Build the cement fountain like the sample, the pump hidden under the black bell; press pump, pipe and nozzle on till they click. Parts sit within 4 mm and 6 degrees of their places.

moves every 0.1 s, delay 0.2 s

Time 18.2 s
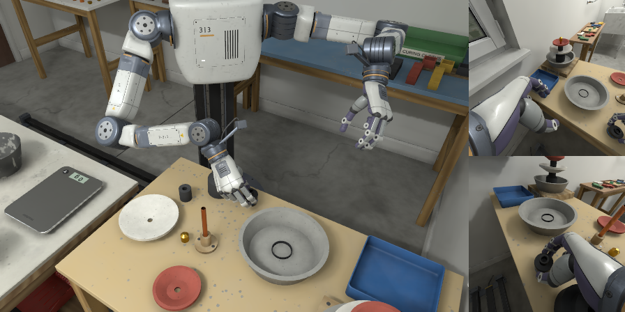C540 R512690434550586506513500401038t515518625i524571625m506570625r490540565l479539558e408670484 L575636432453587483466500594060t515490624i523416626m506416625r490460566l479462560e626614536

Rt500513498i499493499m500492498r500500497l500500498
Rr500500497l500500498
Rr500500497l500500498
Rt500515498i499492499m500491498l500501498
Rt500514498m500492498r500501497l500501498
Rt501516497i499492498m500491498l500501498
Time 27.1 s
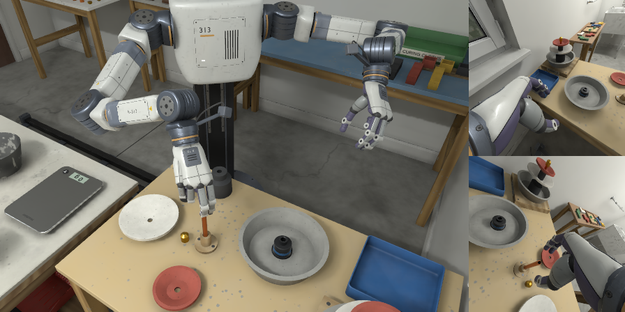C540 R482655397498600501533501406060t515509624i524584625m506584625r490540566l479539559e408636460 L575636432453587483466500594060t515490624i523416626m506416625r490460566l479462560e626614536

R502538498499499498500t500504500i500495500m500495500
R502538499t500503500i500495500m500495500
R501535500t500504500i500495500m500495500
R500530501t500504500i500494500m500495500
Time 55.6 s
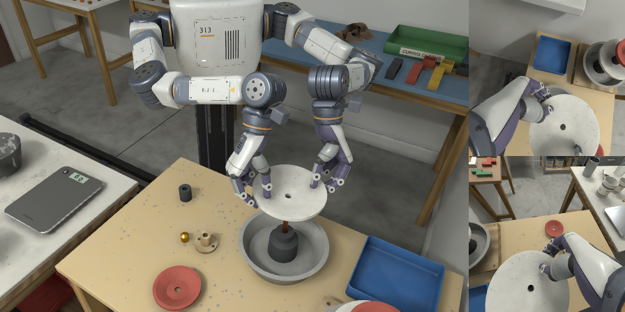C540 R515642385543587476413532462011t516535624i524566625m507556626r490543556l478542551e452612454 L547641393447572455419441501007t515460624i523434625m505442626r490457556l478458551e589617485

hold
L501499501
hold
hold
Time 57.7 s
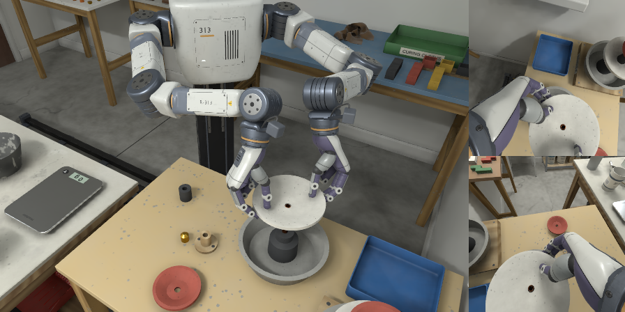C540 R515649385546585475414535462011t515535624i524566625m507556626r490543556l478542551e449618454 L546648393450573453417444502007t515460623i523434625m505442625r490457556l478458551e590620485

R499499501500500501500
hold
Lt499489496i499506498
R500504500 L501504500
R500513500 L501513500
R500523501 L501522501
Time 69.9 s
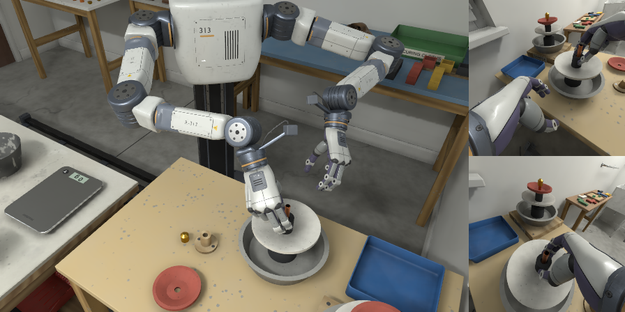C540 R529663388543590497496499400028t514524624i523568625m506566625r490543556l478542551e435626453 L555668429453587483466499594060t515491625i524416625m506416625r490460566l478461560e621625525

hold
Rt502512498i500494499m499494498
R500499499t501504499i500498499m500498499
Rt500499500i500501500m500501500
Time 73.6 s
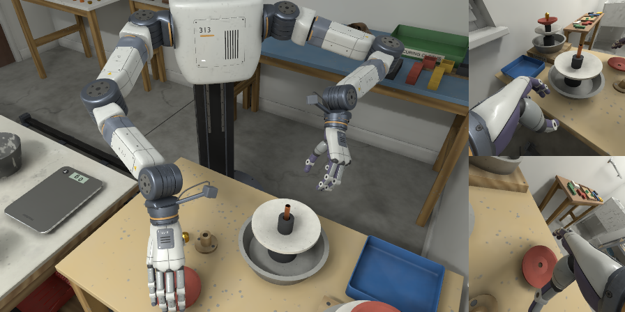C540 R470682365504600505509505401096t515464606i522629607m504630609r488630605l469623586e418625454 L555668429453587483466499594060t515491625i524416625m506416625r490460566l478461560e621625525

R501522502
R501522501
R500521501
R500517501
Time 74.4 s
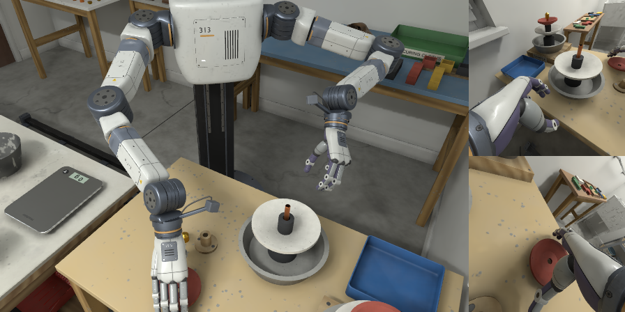C540 R470694366503600505509505401096t515464606i522629607m504630608r488631604l469625584e420630455 L555668429453587483466499594060t515491625i524416625m506416625r490460566l478461560e621625525

Rt494505506i501497503m500498504r498498503
R500500500t495513510m499496504r498494504
Rt494513509i502492505m499493504r497492505
Rt493513507i503492504m498495503r496492504
Rt496521509i505492504m498492503r495492504
Rt498521508i505492504m500492503r495492504
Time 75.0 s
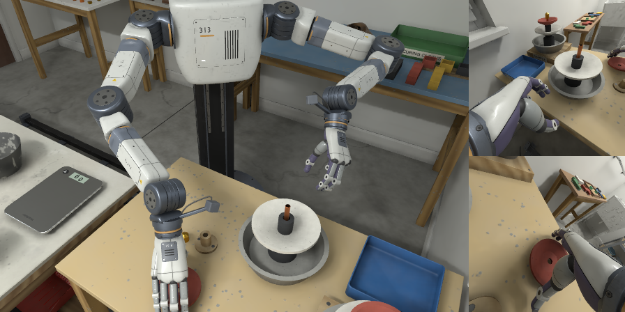C540 R470694366503600505509505401096t509476616i523623612m503625613r485624609l469625584e420630455 L555668429453587483466499594060t515491625i524416625m506416625r490460566l478461560e621625525

Rt499522507i504492504m501492503r497492503
Rt499522504i501492503m501492502r499492503
Rt497523503i500492503m500492502r500492503
Rt495524501i499492503r499492503
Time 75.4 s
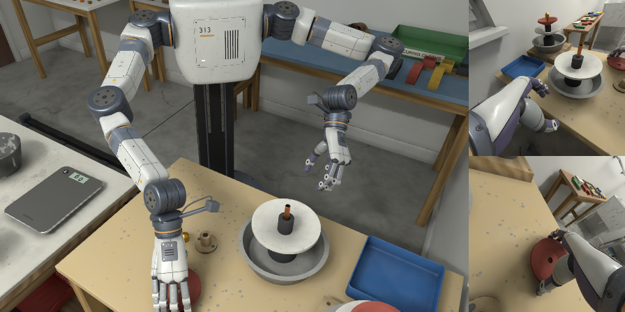C540 R470694366503600505509505401096t505495624i529615616m503618616r480615613l468625584e420630455 L555667429453587483466499594060t515491625i524416625m506416625r490460566l478461560e621625525

Ri499492503
Rr500492502
Rt500521502m501491502r500491502
R501493500t502521503
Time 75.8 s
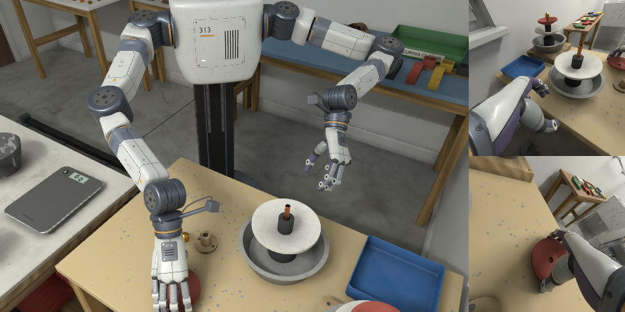C540 R470694366503600505509505401096t501499624i529612617m502618616r479614614l468625584e420630455 L555668429453587483466499594060t515491625i524416625m506416625r490460566l478461560e621625525

R503481501
R511468504500498500500
R522460510500495500500e498479495
R534458515500493500500
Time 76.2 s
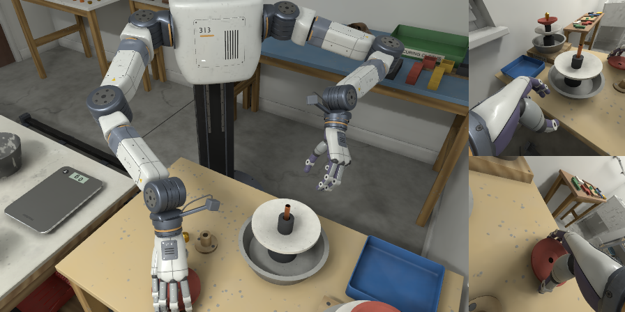C540 R471690366503600505509505401096t502497623i530612617m503618616r479614613l468625584e419628455 L555668428453587484466499594060t515491625i524416625m506416625r490460566l478461560e621625525

R540459518500492500500
R542462519501492500500
R542462519500492500500
R542461519500492500500
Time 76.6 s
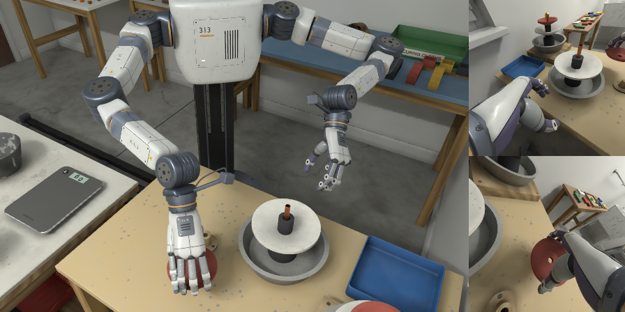C540 R484674372502600505518505402096t502497623i530612617m503618616r479614613l468625584e421621453 L555668429453587483466499594060t515491625i524416625m506416625r490460566l478461560e621625525

R542462519500492501500
R542461518500491500500e523480497
R543462519500491500500e525480498
R542464519500492500500e526479499
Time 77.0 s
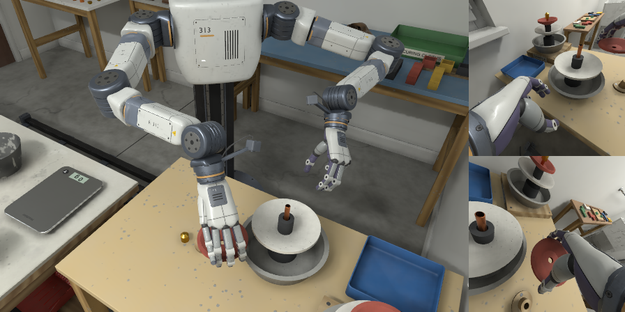C540 R498661378501600506527505404096t502497623i530612617m503618616r479614613l468625584e427616452 L555668429453587483466499594060t515491625i524416625m506416625r490460566l478461560e621625525

R544466520500492500500
R546473520500491500500
R547484521500492500500
R540498518500494500500
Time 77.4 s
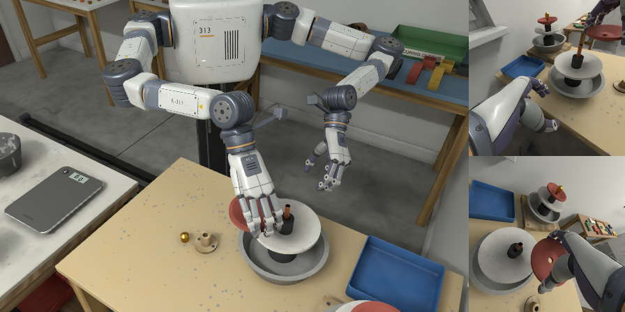C540 R515647385501600506538505408096t502497623i530612617m503618616r479614613l468625584e437608452 L555668429453587484466499594060t515491625i524416625m506416625r490460566l478461560e621625525

R525510511
R510513505
R502509501500499500500
hold
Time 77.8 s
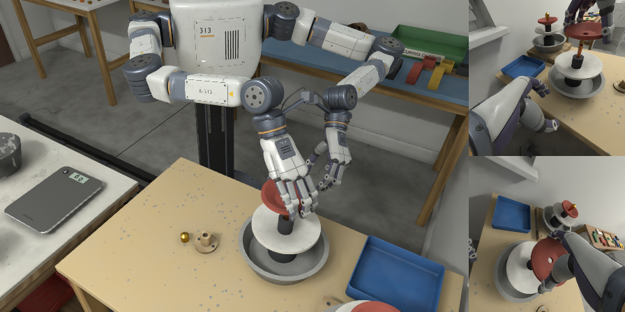C540 R531645392500600506546505411096t502497623i530612617m503618616r479614613l468625584e449607453 L555668429453587483466499594060t515491625i524416625m506416625r490460566l478461560e621625525

hold
R501499501
hold
hold
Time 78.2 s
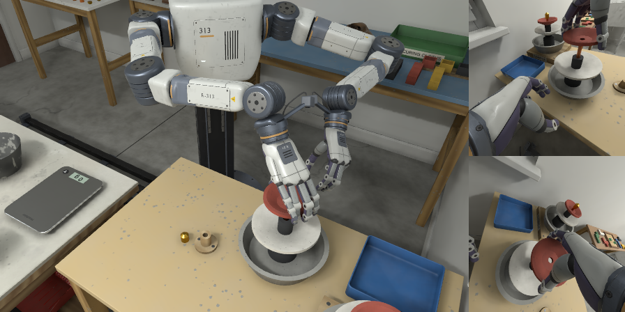C540 R531647392500600506547506412096t502497623i530612617m503618616r479614613l468625584e449608453 L555668429453587483466499594060t515491625i524416625m506416625r490460566l478461560e621625525

hold
R500500501500500499500
R500502502500500498500
R500504502
R500505501
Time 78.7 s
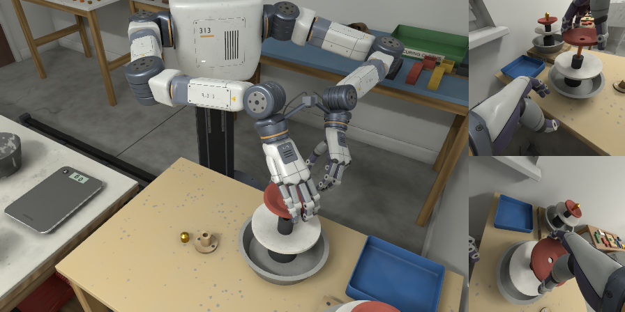C540 R532647392500600506547505412096t502497623i530612617m503618616r479614613l468625584e449608453 L555668429453587483466499594060t515491625i524416625m506416625r490460566l478461560e621625525

R500505501
R500504500
R500504500
R500504500
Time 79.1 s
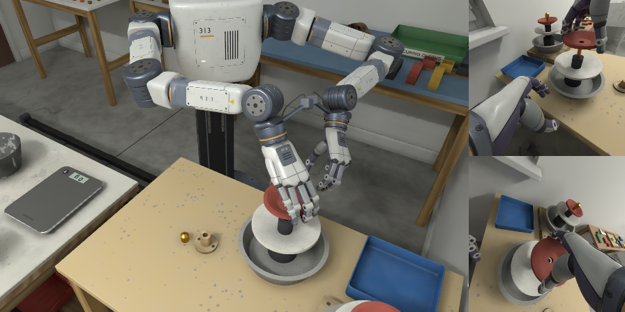C540 R532649393502600506547505412096t502497623i530612617m503618616r479614613l468625584e448610453 L555668429453587483466499594060t515491625i524416625m506416625r490460566l478461560e621625525

R500504501
R500501500
hold
hold
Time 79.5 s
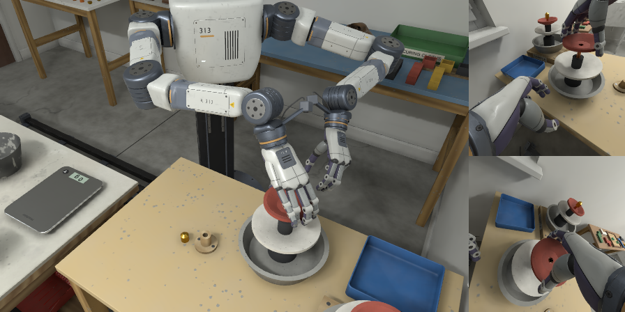C540 R532651393502600506547505412096t502497623i530612617m503618616r479614613l468625584e448611453 L555668429453587483466499594060t515491625i524416625m506416625r490460566l478461560e621625525

hold
R500508500e499501500
R500516500
R500519500
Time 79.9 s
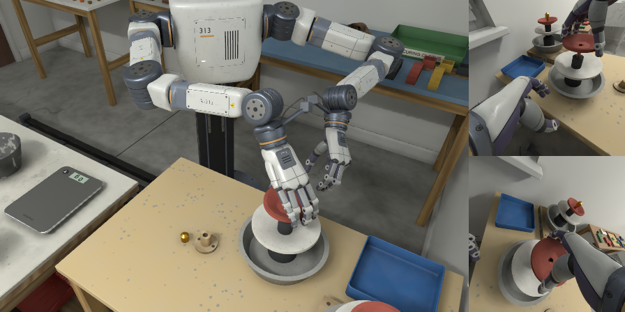C540 R532652393502600506547505412096t502497623i530612617m503618616r479614613l468625584e448611453 L555668429453587483466499594060t515491625i524416625m506416625r490460566l478461560e621625525

R500514500
R500510501
R500508501
hold
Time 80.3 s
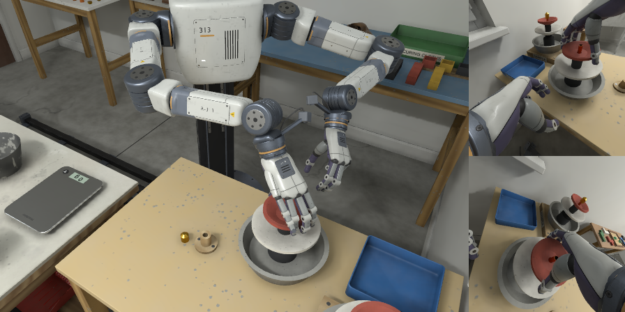C540 R532658393502600506547505412096t502497623i530612617m503618616r479614613l468625584e447614453 L555668429453587483466499594060t515491625i524416625m506416625r490460566l478461560e621624525

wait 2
R500501500t500517503i499495502m501494502r500494502
Rt500506501i500498500m500498500r500498501
R500500500t500499500i500501499m500501499r500501499l500500501
Rt500498499i500503497m500503497r500503498
R500499500t500496498i500506496m500505496r499505496
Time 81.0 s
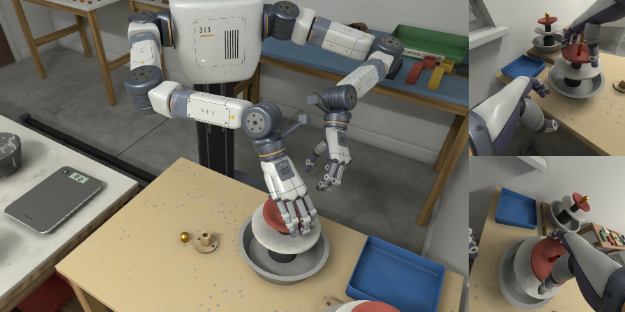C540 R532659393502600506547505412096t502496623i530612617m503618616r480614613l468625584e447615453 L555667429453587483466499594060t515491625i524416625m506416625r490460566l478461560e621624525

R500498500t503481492i496512494m501510493r502511494l501501498
R500498500t508472485i494512494m501509495r502511494l501502498
R500497500t508475486i493509495r502509496
R500492500t508487491i495505497r503505498
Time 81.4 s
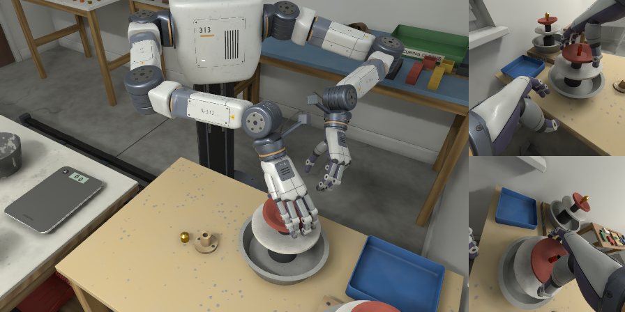C540 R532659393502600506547505412096t503490621i529619613m503624611r480620609l468623586e447615453 L555668429453587483466499594060t515491625i524416625m506416625r490460566l478461560e621625525

R499484500t505495496r505503499l501500499
R497476500t504498498l501500500
R493472501r503501499
R491477501
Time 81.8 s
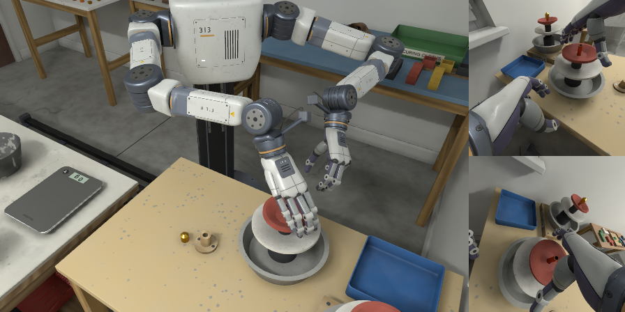C540 R532656393502600506547505412096t513465608i522629608m503630608r484630605l469625584e447613453 L555668429453587483466499594060t515491625i524416625m506416625r490460566l478461560e621624525

R490484501i499501500
R493492500
hold
hold
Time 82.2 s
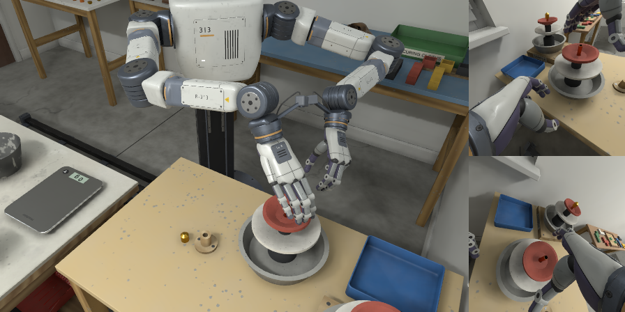C540 R529647393502600506547504412096t515464606i521629607m503630608r487631604l469625583e444609452 L555667429453587483466499594060t515491625i524416625m506416625r490460566l478461560e621624525

hold
Rt500500501i501499501
Rt501505505i501494506m501497503r500491505l500499502
Rt502512511i502485512m502490509r499458511l501483515
Rt502518514i502481514m502482514r501420489l506440519
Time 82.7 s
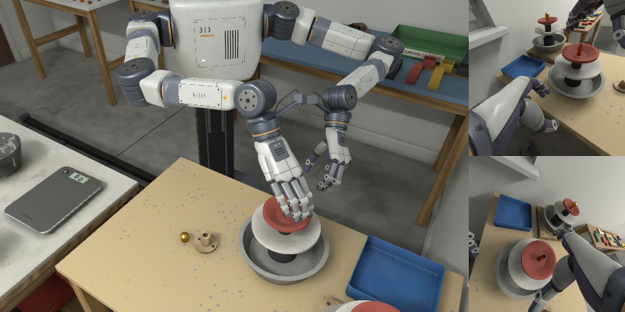C540 R528646393502600506547505412096t515465608i521628609m504629609r487629605l469625584e444609452 L555668429453587483466499594060t515491625i524416625m506416625r490460566l478461560e621624525

Rt501519512i502482511m502480514r502425465l509420490
Rt501513506r503456456l507437458
Rt498507502l503474459
Rl500497479
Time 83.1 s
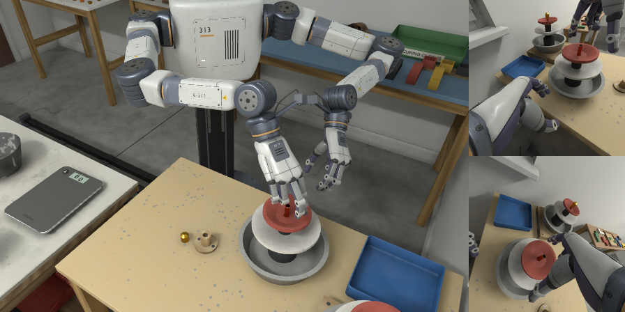C540 R528646393502600506547505412096t517486622i524608624m506609625r489543580l478542581e444609452 L555668429453587483466499594060t515491625i524416625m506416625r490460566l478461560e621624525

Rl500500495
Rr500500498
Rl501500499
Rr500500498
R497498501500501500500t500516502i500491501m500490500r500500497
R488493502500504500500t500519502i500488501m500488500e487494498
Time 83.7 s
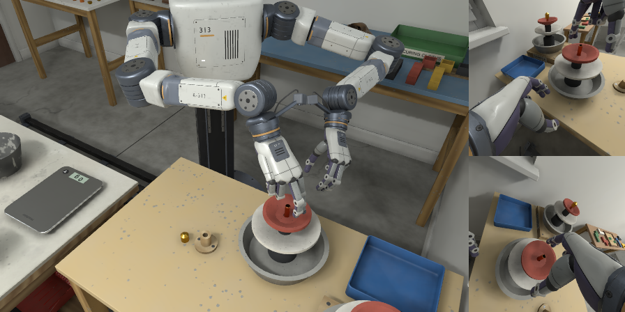C540 R528646393502600506547505412096t515488623i524606624m506606626r490540569l478539561e444609452 L555668429453587483466499594060t515491625i524416625m506416625r490460566l478461560e621624525

R476491503499508500500i500487500m500489499e474493498
R462495504498512500500t500506500i500489500m500489500e462495498
R454505505497515501500t500505500i500490500m500488500
R452518505498515501500t500506500i500498500m500498500l500500499
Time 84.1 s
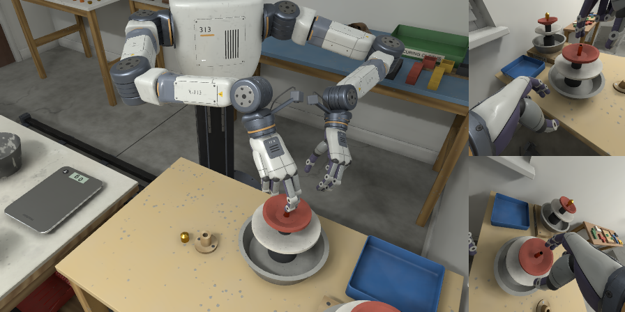C540 R524644394502600506542504409074t515505625i524594625m506595625r490540566l479539560e439607452 L555667429453587483466499594060t515491625i524416625m506416625r490460566l478461560e621624525

R455528506498514501500t500502500i500498500m500498500
R457534506498514501500t500504500i500497500m500497500
R459534505498514500500t500499500i500497500m500498500l501500500
R460533505499513500500t500505500i500498500m500498500e470513507
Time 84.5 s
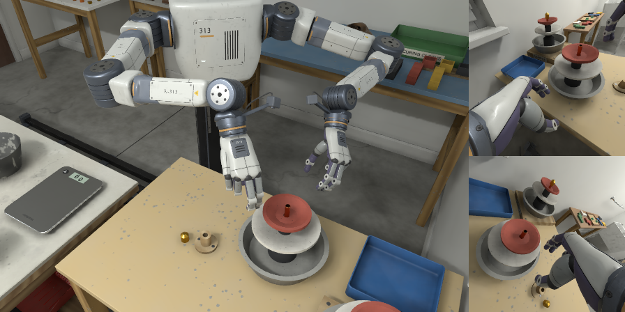C540 R506650396502600502524501403062t515510625i524586625m506588625r490540566l478539559e422610452 L555667429453587483466499594060t515491625i524416625m506416625r490460566l478461560e621625525

R459535505499513501500t500499500m500499500
R459534505498513501500
R459535505498513501500
R460533505498513501500
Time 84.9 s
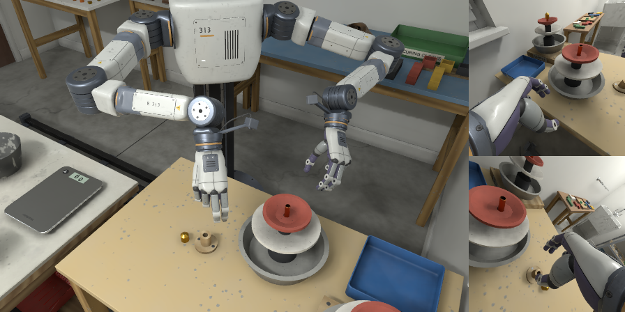C540 R490663398502600499506499400056t515513625i524583625m506584626r490540566l479539559e410616455 L555667429453587483466499594060t515491625i524416625m506416625r490460566l478461560e621624525

R464530505498511501500
R471524504499509501500
R480517502499506500500e488504506
R490508501
